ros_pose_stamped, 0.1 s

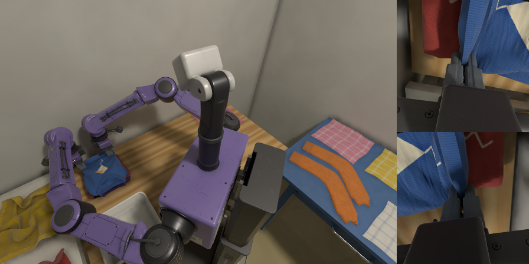R 581 -26 96, 4 -2 -100, 88 -47 5, 8. L 642 89 95, 4 -3 -100, -88 47 -5, 7. Base. Camera -54 314 865, 28 -62 -73, -91 -41 1
right_pose: {position: {x: 0.5810, y: -0.0261, z: 0.0956}, orientation: {x: 0.856, y: 0.516, z: 0.011, w: 0.021}}
right_gripper: {position: 0.0079}
left_pose: {position: {x: 0.6421, y: 0.0892, z: 0.0949}, orientation: {x: -0.515, y: 0.857, z: -0.021, w: 0.010}}
left_gripper: {position: 0.0067}
base: {forward: 0.0000, left: 0.0000, turn_left: 0.000}

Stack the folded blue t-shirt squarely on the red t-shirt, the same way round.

right_pose: {position: {x: 0.5888, y: -0.0296, z: 0.0898}, orientation: {x: 0.856, y: 0.516, z: 0.017, w: 0.028}}
right_gripper: {position: 0.0063}
left_pose: {position: {x: 0.6496, y: 0.0852, z: 0.0887}, orientation: {x: -0.515, y: 0.856, z: -0.028, w: 0.016}}
left_gripper: {position: 0.0052}
